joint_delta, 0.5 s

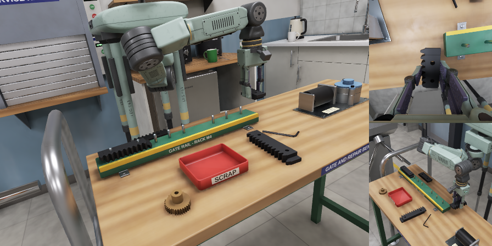R joints 32 112 -72 117 -62 95 98, 555 215 945, 0 0 -100, -14 -99 0, 38. Torso joints 577. Camera 1163 -331 1174, -85 37 -37, 45 88 -13

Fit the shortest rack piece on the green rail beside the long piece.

R696507576527546542589487
